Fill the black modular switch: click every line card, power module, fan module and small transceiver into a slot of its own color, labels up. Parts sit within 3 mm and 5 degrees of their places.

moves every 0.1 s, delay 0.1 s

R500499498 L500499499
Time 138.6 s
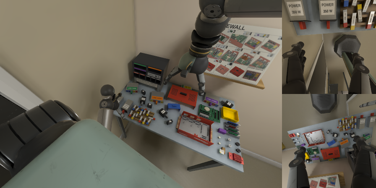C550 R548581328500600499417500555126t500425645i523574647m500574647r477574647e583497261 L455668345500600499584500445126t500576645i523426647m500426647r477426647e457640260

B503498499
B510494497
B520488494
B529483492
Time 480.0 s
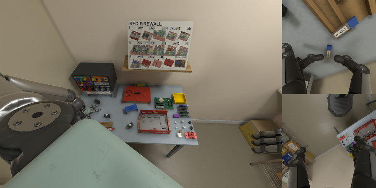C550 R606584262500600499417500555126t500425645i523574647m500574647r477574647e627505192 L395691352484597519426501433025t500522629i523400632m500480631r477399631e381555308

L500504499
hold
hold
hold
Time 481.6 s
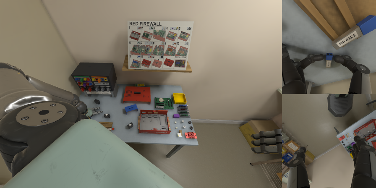C550 R606584262500600499417500555126t500425645i523574647m500574647r477574647e627505192 L395700353485597519425501433024t500522628i523396627m500480630r477399631e386560316

L500501499t500495500m500505500
L500502498
L500502498
Lt500497501m500504501
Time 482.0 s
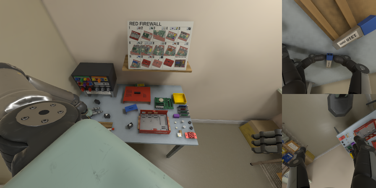C550 R605584262500600499417500555126t500425645i523574647m500574647r477574647e627505192 L395701353485597519425501433018t500519628i523396627m500483630r477400631e386560317

Lm500504501
Lt500498501m500504501
Lt500501500m500501500r500498498
Lt500500499i500505505m500503498r500500499
Lt500499499i500506505m500504498r500503503
Lt500497499m500505498r500505504
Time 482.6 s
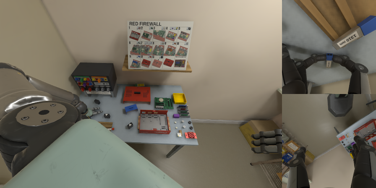C550 R605584262500600499417500555126t500425645i523574647m500574647r477574647e627505192 L395701354485597519425501433012t500517628i523396628m500487630r477401633e386560317

L500498498i500506505m500504499r500505504
L500493498r500504503
L500485499i500506505m500504498r500504503
L499477501500501501500t500498500i500506505m500504498
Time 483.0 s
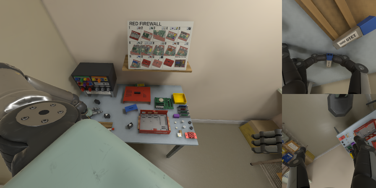C550 R605584262500600499417500555126t500425645i523574647m500574647r477574647e627505191 L395700353485597519425501433012t500517628i523399630m500487630r477406636e385559315

L497466506500506501500t500499500i500506505m500503499r500501500
L494459512500511501500i500506505r500498499
L491455519500515500500i500506504
L489456523500517500500i500502501r500501500
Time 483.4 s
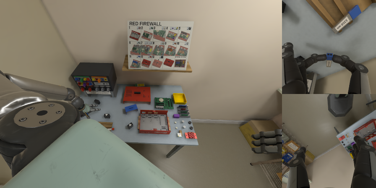C550 R605584262500600499417500555126t500425645i523574647m500574647r477574647e627505191 L393686356485597520420500440012t500517628i523406636m500487630r477408638e380553306

L487458525500518500500t500498499m500504498r500501500
L488458526500519500500t500497499i500502501r500501501
L488458526500519500500i500504502m500505497r500504502
L488457525500519501500i500506503r500505503
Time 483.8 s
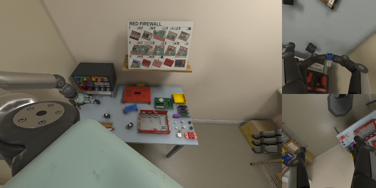C550 R606584262500600499417500555126t500425645i523574647m500574647r477574647e627505192 L388665369492597523405500467012t500517628i523410638m500487630r477407637e376546296

L487457524501519501500i500506503r500503502
L488459524501518500500t500497499i500504503m500505498r500505503
L489463526500516500500i500503502
L492471526500513500500r500503502
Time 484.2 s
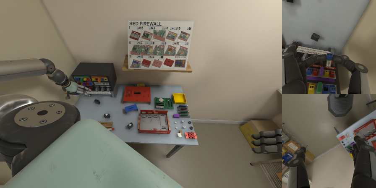C550 R606584262500600499417500555126t500425645i523574647m500574647r477574647e627505192 L383650379498597525400500491011t500516628i523415641m500488630r477412640e375543295

L497483525500507501500i500502501r500502501
L500493523500503501500t500498499i500499500m500504498
L501498514t500498500i500496498r500498498
Li500495497r500495497
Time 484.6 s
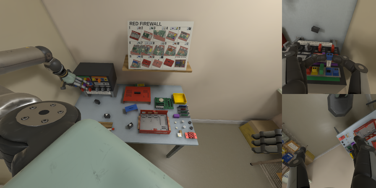C550 R606584262500600499417500555126t500425645i523574647m500574647r477574647e627505191 L381642390501597524400500504011t500516628i523417643m500487630r477416643e378545302

Li500495497
Lm500503498r500496497
hold
hold
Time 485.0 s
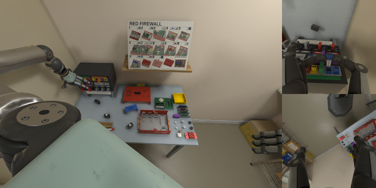C550 R606584262500600499417500555126t500425645i523574647m500574647r477574647e627505191 L381642391500597525400499504012t500517629i523411640m500487630r477412640e378545303

L500498501502500500500
L499497502504500500500t500498499i500499499r500498500
L498496501504500500500
L499496500503500500500
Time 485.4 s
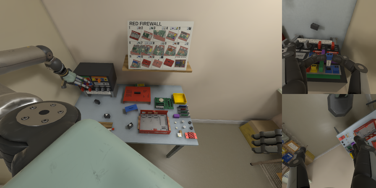C550 R606584262500600499417500555126t500425645i523574647m500574647r477574647e627505191 L380641391500596527400499504012t500516629i523411639m500487630r477410638e378545301

L500497500503500501500r500499499
L500498499r500497497
hold
L500499499r500501500
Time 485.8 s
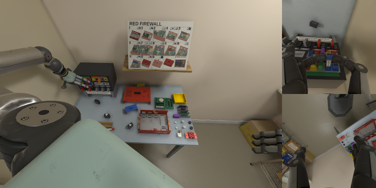C550 R606584262500600499417500555126t500425645i523574647m500574647r477574647e627505191 L380641392499595531400498504012t500516629i523410638m500487630r477408638e377544300

hold
hold
hold
hold
hold
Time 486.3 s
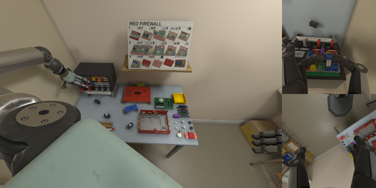C550 R606584262500600499417500555126t500425645i523574647m500574647r477574647e627505191 L380641392499595531400498504012t500516629i523410638m500487630r477409637e377544300

L500498498
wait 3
L501499501
L501499503
L501498504
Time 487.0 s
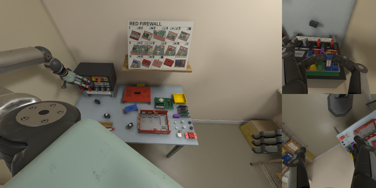C550 R606584262500600499417500555126t500425645i523574647m500574647r477574647e627505191 L380641393500595531400498504012t500516629i523410638m500487630r477409637e377544300

L500498504
hold
hold
hold
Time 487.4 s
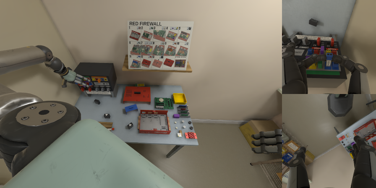C550 R606584262500600499417500555126t500425645i523574647m500574647r477574647e627505191 L380640395500595531400498504012t500516629i523410638m500487630r477409637e378545302

L501498502
L501498505500499502500
L501499507
L501499507500500502500
hold
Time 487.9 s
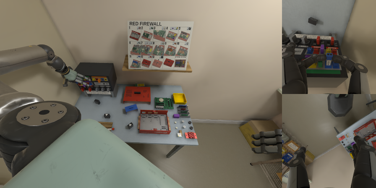C550 R606584262500600499417500555126t500425645i523574647m500574647r477574647e627505191 L380640397498595530400496503012t500516629i523410638m500487630r477409637e379546305

L500498499500500501500
hold
L500498498
Lm500502500
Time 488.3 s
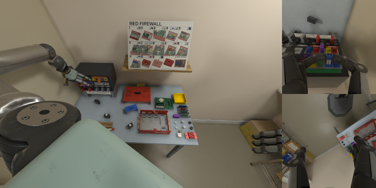C550 R606584262500600499417500555126t500425645i523574647m500574647r477574647e627505191 L380640398497595530400495504012t500516629i523410638m500487630r477409637e380546305

L500500499t500499500m500501500
L500500500t500501500m500499500
hold
Lt500502500m500499499
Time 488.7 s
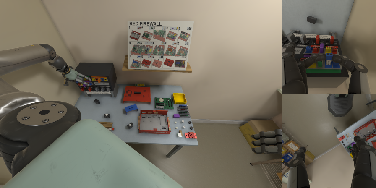C550 R606584262500600499417500555126t500425645i523574647m500574647r477574647e627505191 L380641398496595530400495504013t500517629i523410638m500486631r477409637e380546306

hold
Lt500504500m500497500
L500498493503501499500t500506500i500496497m500491500r500496498
L500498488506503498500t500509500i500492494m500489500r500493495
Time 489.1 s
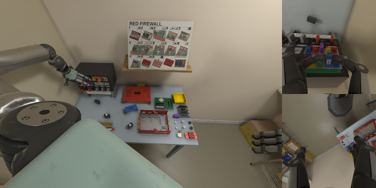C550 R606584262500600499417500555126t500425645i523574647m500574647r477574647e627505191 L380641398496595530400495504016t500519629i523410638m500485630r477409637e380546306

L499498484508504498500t500511500i500491494m500487500r500492494
L501499483509504497500t500512501i500493495m500488501r500493495
L505498485509504497500t500513506i500495496m500489505r500495496
L511497488509504497500t500513510m500489509
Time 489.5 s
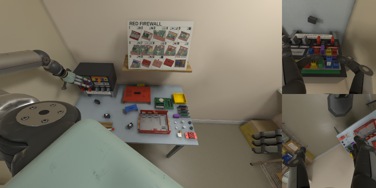C550 R606584262500600499417500555126t500425645i523574647m500574647r477574647e627505191 L380640393501592540400497508039t500529629i523400632m500472631r477400632e376542295

L515497491508504498500t500513514i500496496m500490513r500499499
L517496493507504498500t500511511i500496496m500490511
L518496493507504498500t500506507i500497498m500494507r500497497e496501484
L516496494507503498500
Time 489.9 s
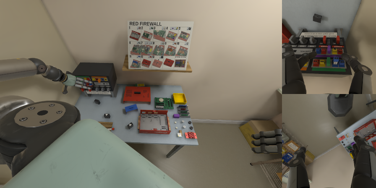C550 R606584262500600499417500555126t500425645i523574647m500574647r477574647e627505192 L386639390506586551401499514069t500544642i523401632m500458644r477399631e374540287

L512496498505502498500i500496496
L507497504503501499500i500498498
L504499511r500497497
L502500516
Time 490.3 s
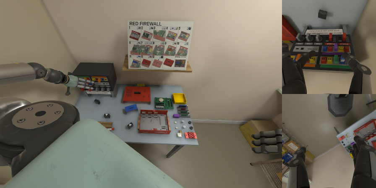C550 R606583262500600499417500555126t500425645i523574647m500574647r477574647e627505192 L391638390510582557401500517075t500547646i523398629m500455646r477400631e373541284

L501499517
L501499515
L500499512
L501498511
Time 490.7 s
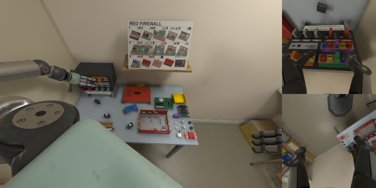C550 R606584262500600499417500555126t500425645i523574647m500574647r477574647e627505192 L392638397510582556401500517074t500546645i523398629m500455646r477400631e374543289

L501496514
L502496517t500502500
L503496517t500503500
Lt500505500
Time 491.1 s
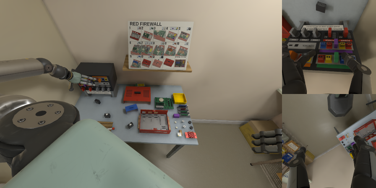C549 R606583262500600500417500555126t500425645i523574647m500574647r477574647e627505193 L391639400509583555401501514070t500543645i523398629m500455646r477400631e375544295

Lt500506500
Lt500507500
L503496513
L503495504t500508501
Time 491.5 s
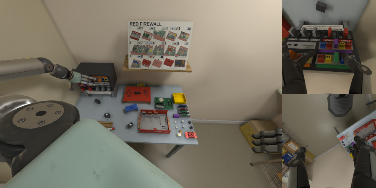C549 R606583262500600500417500555126t500425645i523574647m500574647r477574647e627505193 L391639400508583555401501513071t500544644i523398629m500455646r477400631e375544295

L502495491
L500496476t500506501
L499497463e494490469
L499497462t500498500e495493471
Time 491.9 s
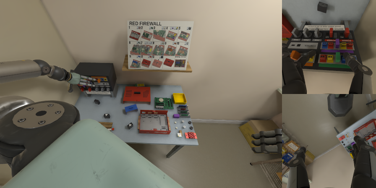C550 R606584262500600499417501555126t500425645i523574647m500574647r477574647e627505191 L392639394510582556401501515077t500550645i523398629m500455646r477400631e374541287

L499496469t500496499
L500498483
Lt500497500
Lt500499500
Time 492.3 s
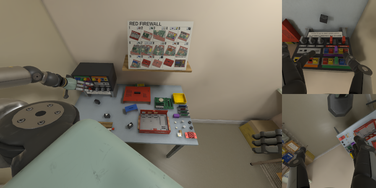C550 R606583262500600500417500555126t500425645i523574647m500574647r477574647e627505192 L391637384510582557401500517075t500548645i523398629m500455646r477400631e372539279

hold
hold
hold
hold
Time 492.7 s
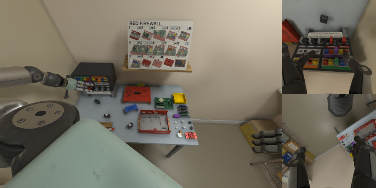C550 R606583262500600499417501555126t500425645i523574647m500574647r477574647e627505191 L391638383510582557401500517074t500547645i523398629m500455646r477400631e372539278

L499498497
hold
hold
hold
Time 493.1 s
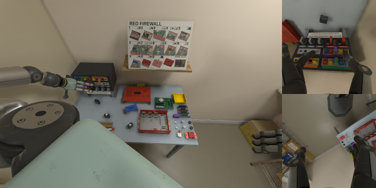C550 R606583262500600499417500555126t500425645i523574647m500574647r477574647e627505192 L391638383510582557401500517074t500547645i523398629m500455646r477400631e372538278

hold
Lt500501501m500498501
Lt500508502m500491502
Lt500519503m500482502
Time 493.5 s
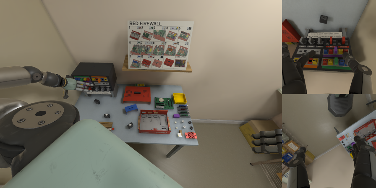C550 R606583262500600499417500555126t500425645i523574647m500574647r477574647e627505192 L391638383510582557401500517075t500547645i523398629m500455647r477400631e372538278

Lt500522501m500476500
Lt500520499m500480498
Lt500511498
Lt500508498
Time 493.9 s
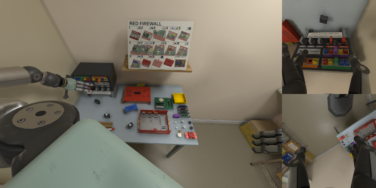C550 R606583262500600499417500555126t500425645i523574647m500574647r477574647e627505192 L391638383510582557401500517119t500568647i523398629m500431648r477400631e372538278

hold
hold
L509503490498508502500t500497499m500504500r500498498
L518507481496516504500t500493500m500507500
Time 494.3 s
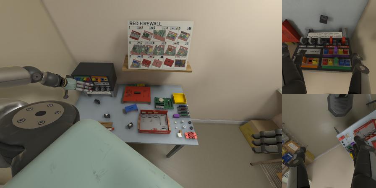C550 R606583262500600499417500555126t500425645i523574647m500574647r477574647e627505192 L391638383510582557401500517126t500575645i523398629m500427647r477400631e372538278

L525511473495523507500t500490500m500510500
L530514467493528508500t500490500m500510500
L535516464492531509500t500491500m500511500e503494511
L536517464492533509500t500492500m500511500e503497514
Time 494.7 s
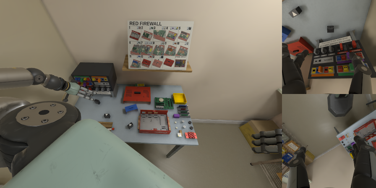C550 R606583262500600499417500555126t500425645i523574647m500574647r477574647e627505192 L401643373518587545412494547111t500565646i523398629m500437647r477400632e373535280

L536517464492533509500t500494499m500511500
L535517464492533509500t500494499m500511500
L534517464492533509500t500494499m500511500
L534517466492534509500t500493500m500512500
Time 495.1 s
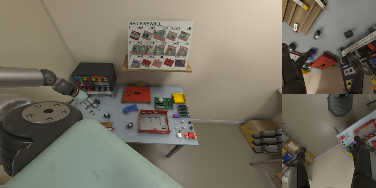C550 R606583262500600499417500555126t500425645i523574647m500574647r477574647e627505192 L417651357523594524446492584090t500557645i523398629m500450647r477400632e375534287

L530515470492534508500t500492500m500512500
L527514473492535506500t500491500m500512500
L521513477492535505500t500491500m500512500e508522528
L518512480493536504500t500491500m500512500
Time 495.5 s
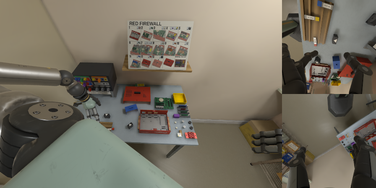C550 R606583262500600499417500555126t500425645i523574647m500574647r477574647e627505192 L430658343518598502496499600069t500550645i523398629m500464647r477400632e378538300

L514510485493536502500t500491500m500512500
L511509488493536501500t500491500m500506500
L509509490493536501500t500490500m500505500
L508509491493537501500t500489500m500503500
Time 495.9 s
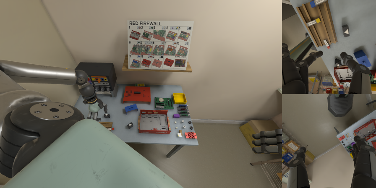C550 R605583262500600499417500555126t500425645i523574647m500574647r477574647e627505191 L436663336510598483548510587046t500540645i523398629m500477647r477400632e382548311

L508508491493536501500t500488500
L508508491494536501500t500488500
L508508490494536501500t500493498i500502501m500512496r500498498
L508508490493535500500t500499500i500499500m500501500r500497497
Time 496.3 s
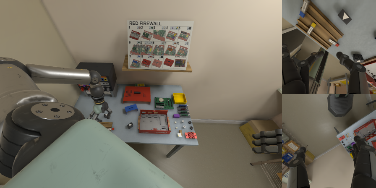C550 R605583262500600499417500555126t500425645i523574647m500574647r477574647e627505191 L439667332496596472586518548032t500528645i523398629m500479647r477400632e389559321

L508508490493533500500t500498500m500498500e523522520
L508507490494531501500t500497500e523514520
L508507491495532501500r500497498e528509523
L508508490494534500500e532504525
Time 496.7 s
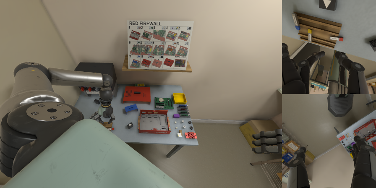C550 R605583262500600499417500555126t500425645i523574647m500574647r477574647e627505191 L443672328478592469598521493026t500524645i523397629m500480646r477401632e401569332

L507508490493536500500r500496497e535503525
L507508490493536501500t500499500r500498498e537503524
L507508488493536501500e539504522
L508508488493536500500e541501521
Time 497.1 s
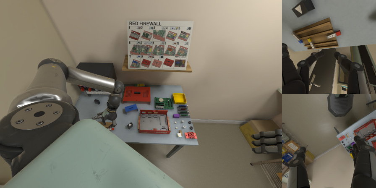C550 R605584262500600499417500555126t500425645i523574647m500574647r477574647e627505191 L445675325464590475583518447026t500523645i523397628m500479646r477397629e412569340

L508509488493536500500r500498498e546498521
L507508489494536501500r500497497e549498519
L506507490494534501500e543503513
L505507491494529500500e534506507
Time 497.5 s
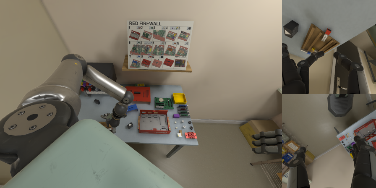C550 R605583262500600499417500555126t500425645i523574647m500574647r477574647e627505191 L449679321453587489542512410025t500522645i523397629m500479646r477400631e431569348

L504510497495524500500e531505505
L503514508497517500500e523502504
L502515516499509500500e512501502
L501515517
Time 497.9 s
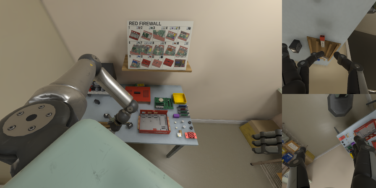C550 R605583262500600499417500555126t500425645i523574647m500574647r477574647e626505191 L450683321450587501507505400025t500522645i523397629m500479646r477400631e444571351

L499511513
L499505506
hold
hold
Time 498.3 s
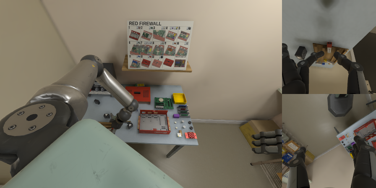C550 R605584262500600499417500555126t500425645i523574647m500574647r477574647e627505191 L451688326450587502505505400025t500522645i523397629m500479646r477400631e445572351

hold
hold
hold
hold
hold
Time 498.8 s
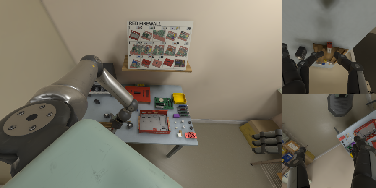C550 R605584262500600499417500555126t500425645i523574647m500574647r477574647e627505191 L451688327450587502505505400025t500522645i523397629m500479646r477400631e445572351

L499500501
hold
L499500500
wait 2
L500508498499499500500
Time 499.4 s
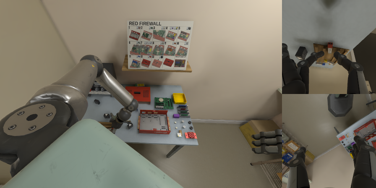C550 R605584262500600499417500555126t500425645i523574647m500574647r477574647e627505191 L451689327450587502505505400025t500522645i523397629m500479646r477400631e445572351

L500515498499498500500
L500516498
L500512499
L500507499
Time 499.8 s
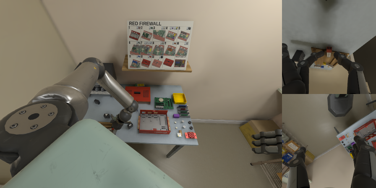C550 R605584262500600499417500555126t500425645i523574647m500574647r477574647e627505191 L451694327450587500507504400025t500522645i523397629m500479646r477400631e446575350

hold
L499500499
L499500499
hold
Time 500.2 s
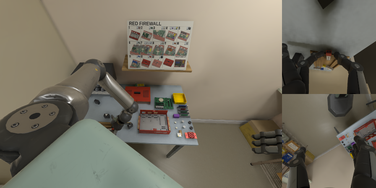C550 R605584262500600499417500555126t500425645i523574647m500574647r477574647e627505191 L451696327450587500507504400025t500522645i523397629m500479646r477400631e447577350

hold
Lt500499500m500501500r500498498
Lt500496500m500504500
hold
Lt500496500m500504500r500497497
Lt500496500m500504500
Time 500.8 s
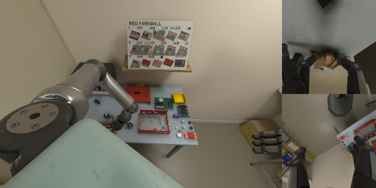C550 R605584262500600499417500555126t500425645i523574647m500574647r477574647e627505191 L451696326450587500507504400020t500520645i523397629m500482646r477401632e447577350

Lt500496500m500504500
Lt500496500m500504500
Lt500496500m500505500
Lt500499499i500501501m500504498r500497497
